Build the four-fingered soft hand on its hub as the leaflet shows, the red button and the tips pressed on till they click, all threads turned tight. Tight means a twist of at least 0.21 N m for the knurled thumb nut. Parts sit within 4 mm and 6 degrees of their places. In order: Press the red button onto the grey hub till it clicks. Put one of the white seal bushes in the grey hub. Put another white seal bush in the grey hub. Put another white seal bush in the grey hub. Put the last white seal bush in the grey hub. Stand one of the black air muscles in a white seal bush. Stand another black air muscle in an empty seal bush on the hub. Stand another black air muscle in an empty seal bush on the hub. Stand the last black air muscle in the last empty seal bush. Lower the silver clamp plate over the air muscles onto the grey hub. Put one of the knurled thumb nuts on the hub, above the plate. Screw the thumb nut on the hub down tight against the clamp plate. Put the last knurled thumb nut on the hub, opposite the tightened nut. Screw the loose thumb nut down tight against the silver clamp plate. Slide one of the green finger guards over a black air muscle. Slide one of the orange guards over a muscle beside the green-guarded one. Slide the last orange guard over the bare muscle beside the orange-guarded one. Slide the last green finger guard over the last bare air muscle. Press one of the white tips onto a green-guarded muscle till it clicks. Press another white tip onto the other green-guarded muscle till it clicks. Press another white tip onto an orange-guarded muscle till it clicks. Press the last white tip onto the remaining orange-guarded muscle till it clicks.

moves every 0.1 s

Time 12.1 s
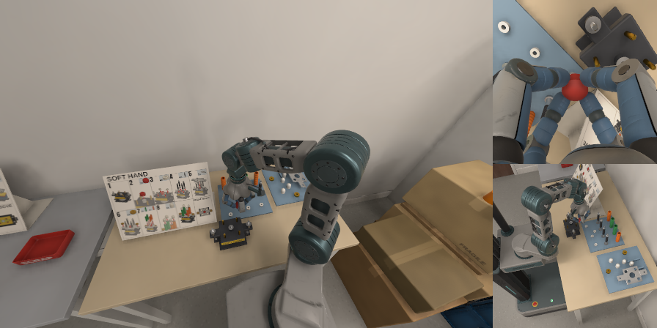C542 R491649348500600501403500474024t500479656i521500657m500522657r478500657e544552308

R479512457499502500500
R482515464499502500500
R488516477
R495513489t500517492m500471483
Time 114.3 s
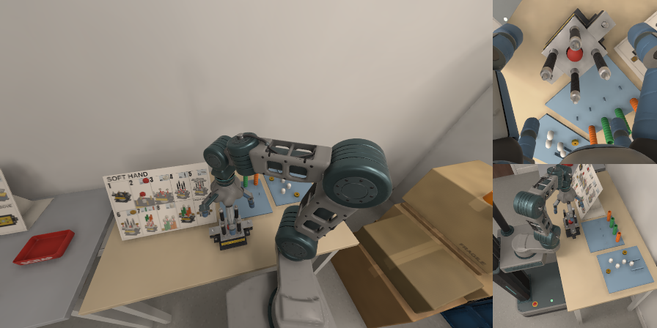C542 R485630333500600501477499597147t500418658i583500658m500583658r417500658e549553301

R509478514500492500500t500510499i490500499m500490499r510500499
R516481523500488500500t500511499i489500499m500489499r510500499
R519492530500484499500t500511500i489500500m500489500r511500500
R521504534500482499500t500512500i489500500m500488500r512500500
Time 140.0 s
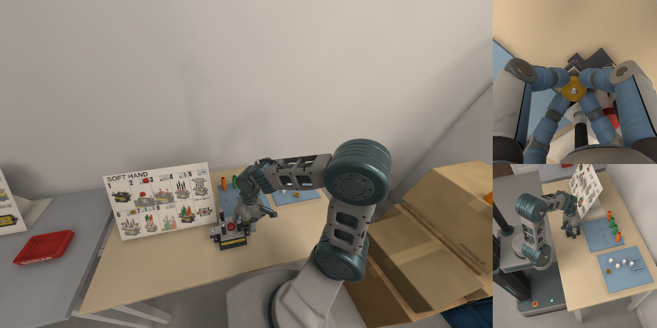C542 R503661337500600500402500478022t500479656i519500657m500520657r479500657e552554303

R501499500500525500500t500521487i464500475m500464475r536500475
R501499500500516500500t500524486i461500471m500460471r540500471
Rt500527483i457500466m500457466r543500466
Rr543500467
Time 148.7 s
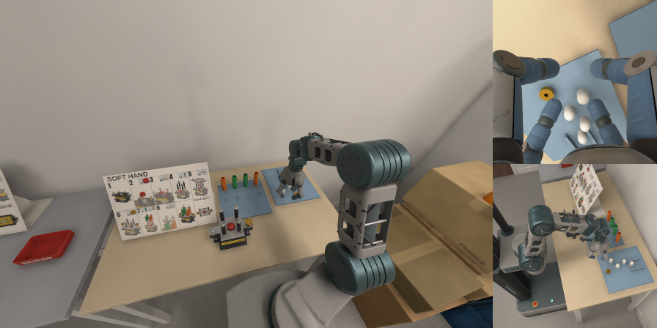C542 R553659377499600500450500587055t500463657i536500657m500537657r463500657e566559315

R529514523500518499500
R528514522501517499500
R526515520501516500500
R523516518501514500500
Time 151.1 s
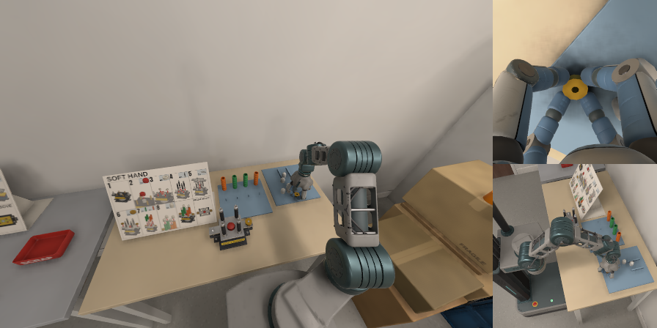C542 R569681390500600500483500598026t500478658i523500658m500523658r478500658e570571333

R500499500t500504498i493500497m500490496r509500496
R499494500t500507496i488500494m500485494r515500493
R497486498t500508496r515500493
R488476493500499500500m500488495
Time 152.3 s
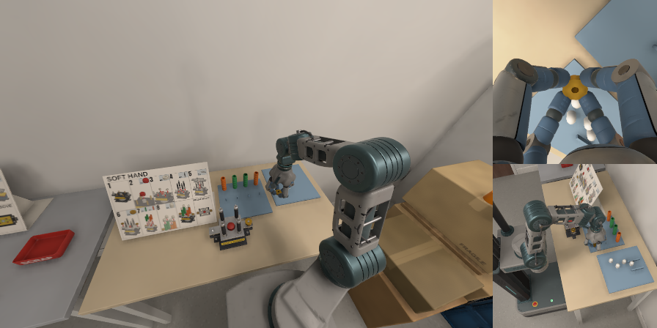C542 R536652370500600501475499597022t500479656i521500657m500520657r480500657e561556310

R455475475499497500500
R456475475499497500500
R455475474499498500500
R455476474499497501500
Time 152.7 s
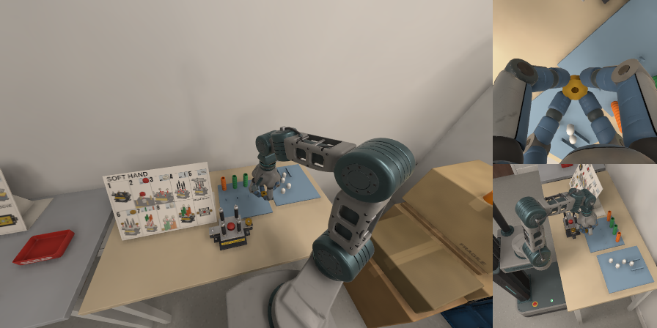C542 R517641359501600501472500596022t500479656i521500657m500520657r480500657e558553304

R455475475499497501500
R456475475499497500500
R455475475500497500500
R455476474500497500500t500510496i484499492r519499491
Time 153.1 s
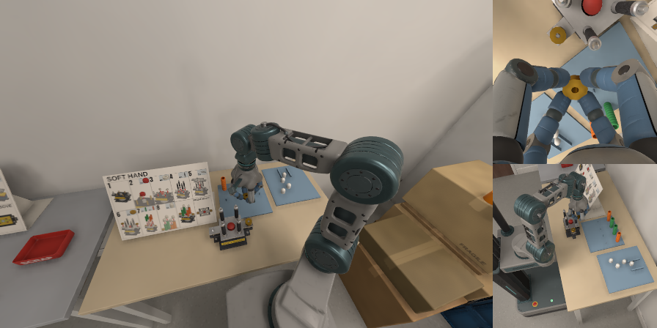C542 R498630348500600501468499595022t500479656i521500657m500520657r480500657e555552303

R455478474499497500500i484499492r519499491
R453483474499497501500i484499492r519499491
R453491473499497501500i484499492r519499490
R455506474500497500500i483499492r519499490
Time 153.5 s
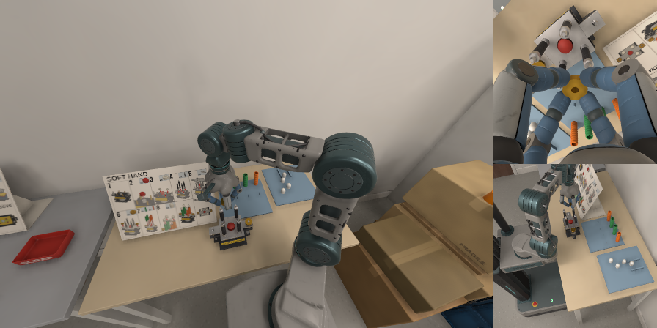C542 R478625336500600500464500593022t500479656i521500657m500520657r480500658e546552306

R459522477500497500500i483499492r519499490
R469538483i484498492r519498490e473507505
R481548488i483498491r519498490e478508504
R492551494i483498491r519498490e483509503
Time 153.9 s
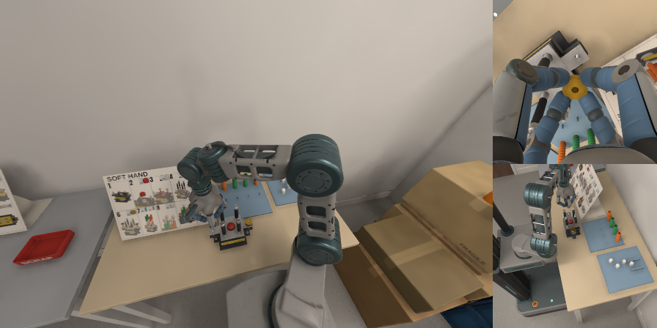C542 R466642329501600500462500592022t500479656i521500657m500520657r480500657e533555309

R496547498i483498491r519498490
R499535500500499501500i483498492r519498490
R501521501i484498492r519498490
R501510501i484498492m499483491r519498490
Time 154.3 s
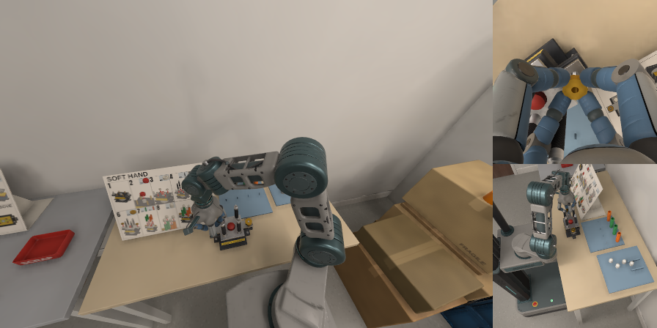C542 R466655329501600500461500592022t500479656i521500657m500520657r480500657e528558310

R501503500i483498492m499483491r519498490
Rt500506498i489498495m499488495r513498494
Ri489498495m499488495r513498494
Ri489498494r513498493
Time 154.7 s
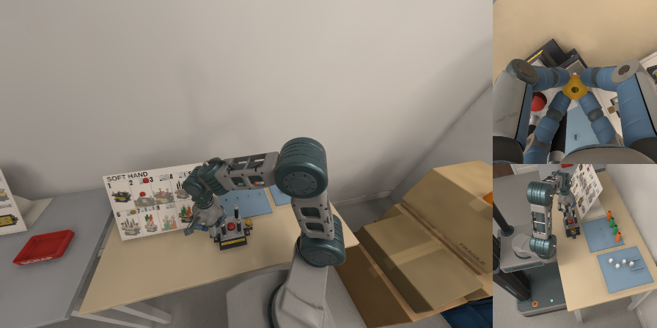C542 R466655329500600500461500592023t500478657i522500657m500520657r480500658e528558310

R500502501t500507497i489498494m499488494r514498493
R500504501i488498495m499488494r514498493
R500507501i488498495m499488494r514498493
R500508501i488498495r514498493
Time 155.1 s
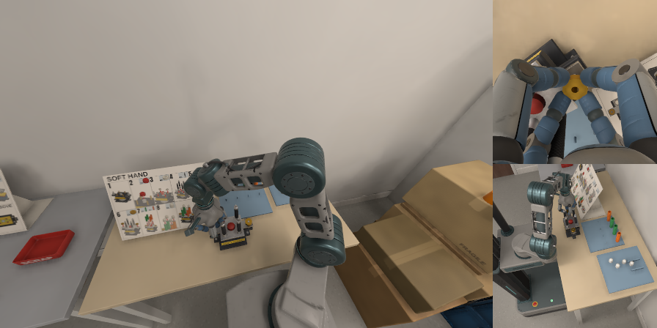C542 R466657329500600500461500592023t500479657i522500657m500520657r480500657e527558310

R500509500i488498495m499488495r514498494
R500508500500502500500i488497495m499488495r514497494
R500505500500510500500i488497495m499488495r514497493
R500502500500519500500t500508497i487497494m499487494r514497493
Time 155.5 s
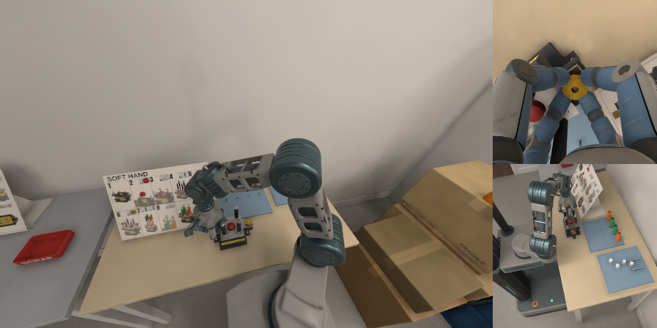C542 R466660329500600500470500595023t500479657i522500657m500520657r480500657e526559311

R500502500500524500500t500509496i485497493m499485493r516497492
R500502500500524500500t500510496i484497492m499484492r518497491
R500502501500515500500t500510495i483497491m499483491r519497490
Ri483497491m499483491r519497490
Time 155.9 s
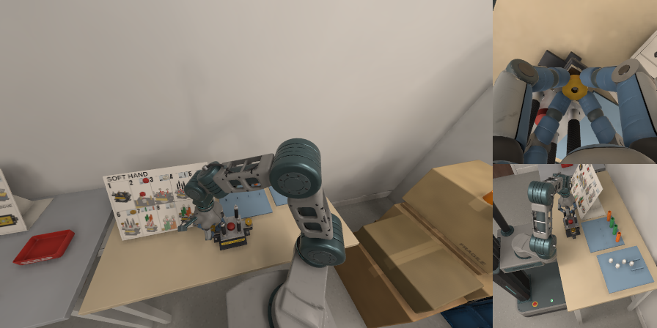C542 R466660329500600501496500600022t500479657i521500657m500520657r480500657e526559311

Ri483497492m499483492r519497490
Ri483497492m499484492r518497490
Rt500508497i487498494m499488494r514498493
Rt500503499i496499498m500496498r505499498
R500502500t500499500i501500500m500501500r499500500
R499503500500500499500t500497500i503500500m500503500r497500500
R499503500500499497500t500495500i505500500m500505500r495500500
R498503500501498495500t500482500i518500500m500519499r480500499
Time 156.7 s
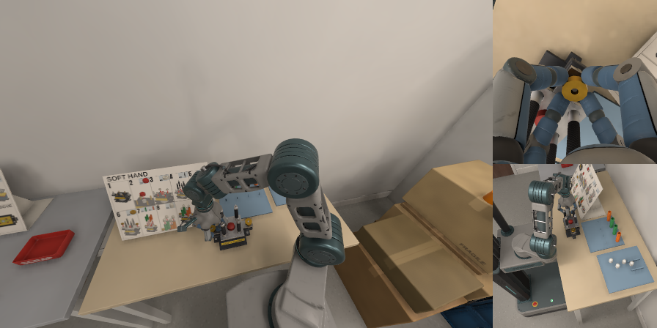C542 R466660329502600500495500600028t500476657i524500657m500523657r477500658e524559311

R497503499501497493500t500479500i520500500m500522500r476500499
R495504498502496491500t500484500r482500500
R494505498502495489500i508500500
R494505498502495487500m500503500
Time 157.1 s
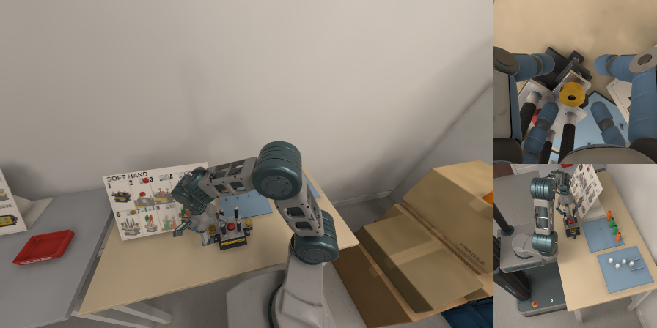C542 R464662329515599503490498599069t500456657i543500657m500544657r456500657e516561311

R494506498502495487500
R494507498502495487500
R494507498502495486500
R495506498502495487500
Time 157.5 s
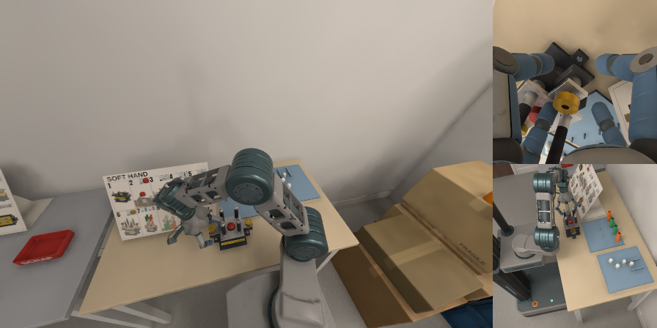C542 R462664328533594507482499598070t500456657i544500657m500544657r456500657e501566310

R494505496501495489500
R493503491501497493500
R491501486
R488500485
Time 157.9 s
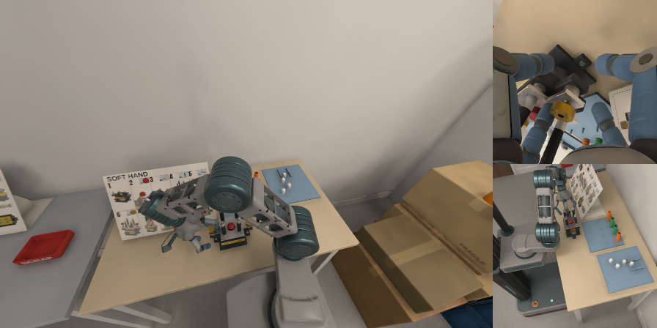C542 R460666325543590510478500598070t500456657i544500657m500544657r452500658e491569308

R484500486r504500499
R476500495r506500499
R472500507
R481500521r507500498
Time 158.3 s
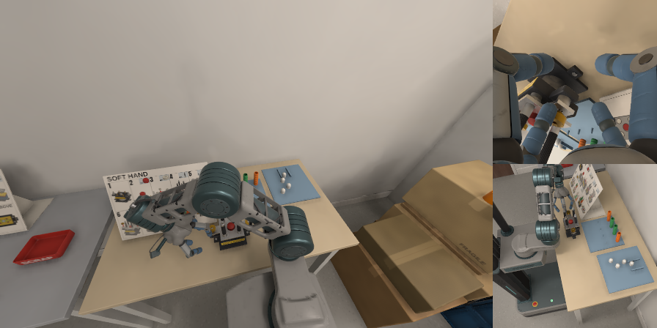C542 R451665322543590510478500598070t500456657i544500657m500544657r455500658e484572307

R496501531i501500500r504500499
R510500524r499500500
R517499512
R519500503
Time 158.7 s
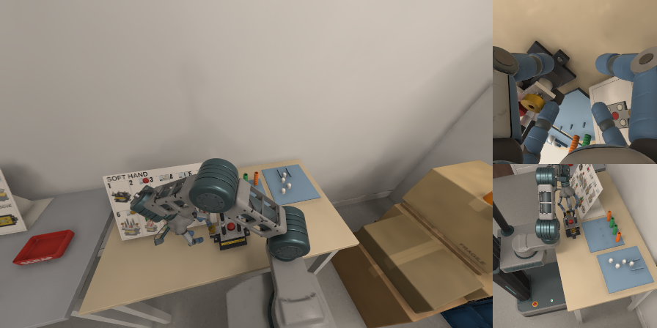C542 R453666331543590510478500598070t500456657i544500657m500544657r458500657e484572310

R519500498
R516500490r496500501
R511500483r495500501
R503499480
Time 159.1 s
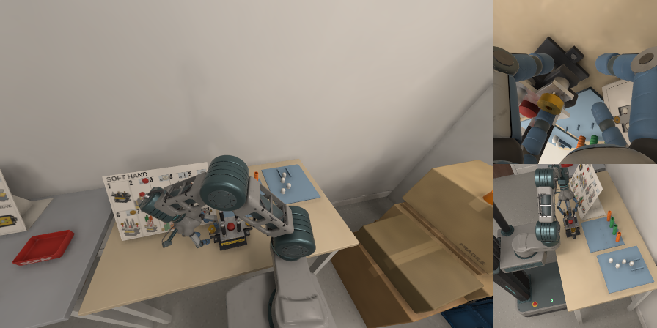C542 R459666329543590510477500597070t500456657i544500657m500544657r452500658e490569309

R497499482e502504494
R492499484r505500499e497506494
R488500487r507500499e492504495
R483500493r509500499
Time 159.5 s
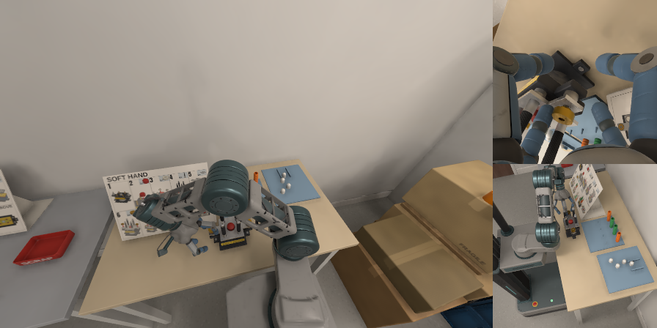C542 R457666322543590510478500597070t500456657i544500657m500544657r449500658e489571307

R481500500r510500499
R480500508r512500498
R482500516r511500498
R491502524
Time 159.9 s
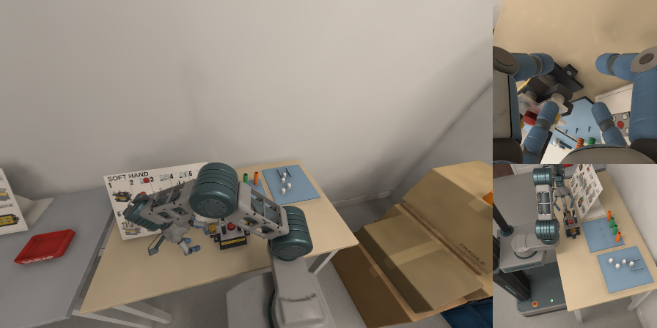C542 R450666324543590510479500598070t500456657i544500657m500544657r458500657e483573307

R502501522r500500501
R510499516r496500501
R515499510
R518500503
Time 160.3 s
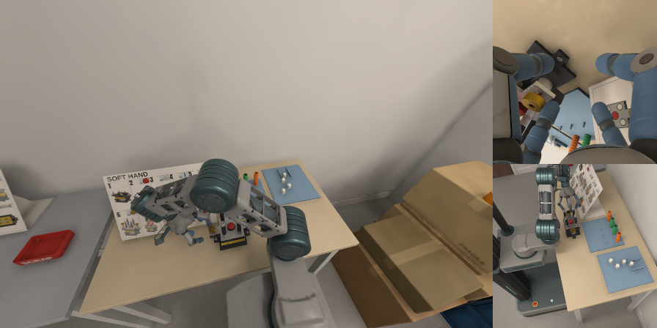C542 R453666331543590510478500598070t500456657i544500657m500544657r458500657e484572310

R518500497r497500500
R515500490r496500500
R511500483
R504499480r498500500
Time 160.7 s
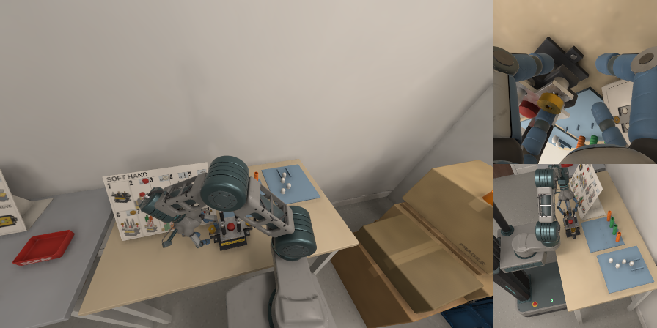C542 R459666329543590510477500597070t500456657i544500657m500544657r452500658e490570309

R497499481r502500500
R491499485
R487500488r506500499
R483500493r508500499
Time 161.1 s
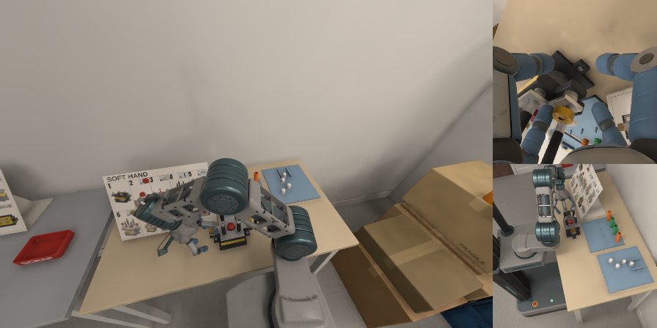C542 R457666322543590510478500597070t500456657i544500657m500544657r448500658e489570307

R480500499r511500498
R479499507r513500498
R482500516r513500498
R491501524
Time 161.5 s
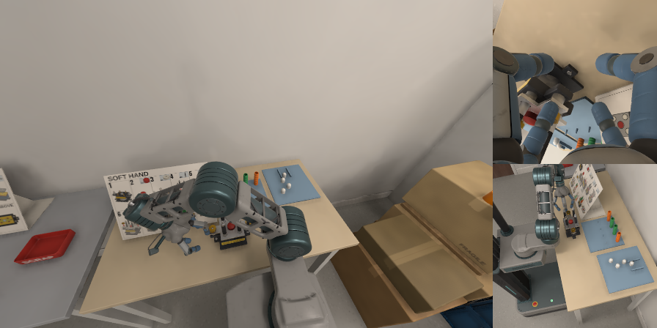C542 R450666324543590510479500598070t500456657i544500657m500544657r458500657e483572307

R501501522r501500500
R510500516r496500500
R516500510r495500501
R518500503
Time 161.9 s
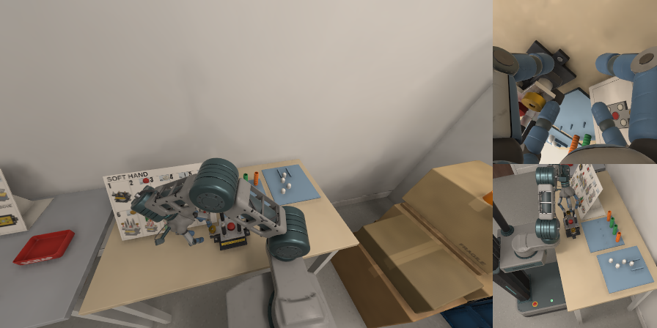C542 R453666331543590510478500598070t500456657i544500657m500544657r458500657e484572310

R518499497r497500501
R515499490r496500501
R511499483
R503499480r499500500
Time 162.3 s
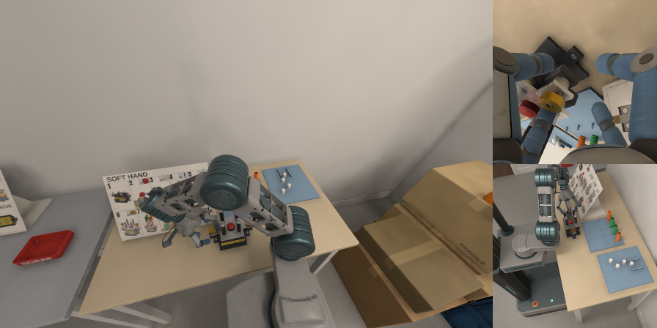C542 R459666329543590510477500597070t500456657i544500657m500544657r453500658e490569309

R497500482
R492500485r504500499e497506495
R487500488r506500499
R483500493r508500498
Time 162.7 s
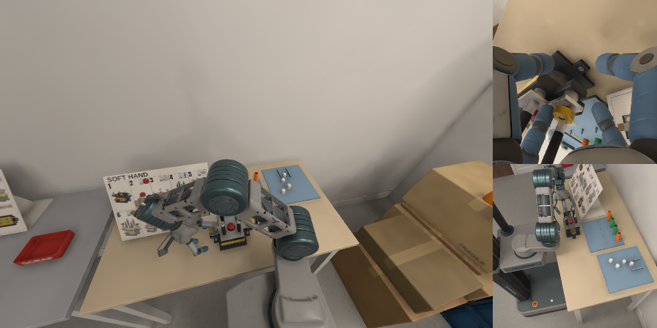C542 R457666322543590510478500597070t500456657i544500657m500544657r449500658e489571307

R480500499r510500498
R479499507r512500498
R482500516r512500498
R491501524
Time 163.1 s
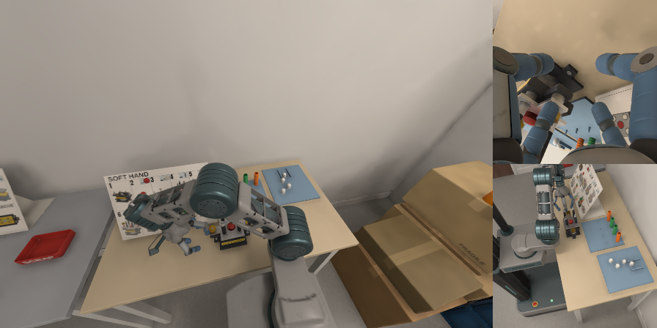C542 R450666324543590510479500598070t500456657i544500657m500544657r458500657e483573307

R501500523r500500501
R509499518r496500501
R513500514
R509500508
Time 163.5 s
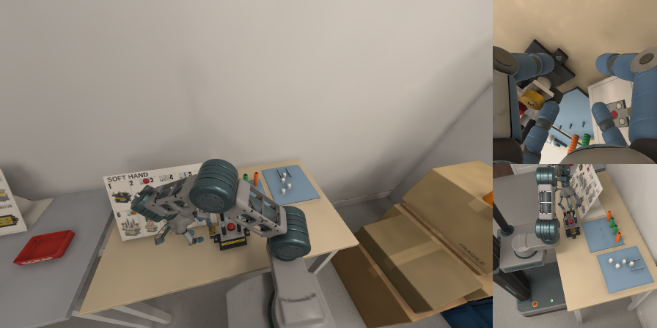C542 R452666332543590510478500598070t500456657i544500657m500544657r458500657e484573310

Rr498500500
R500500500
hold
R502500499
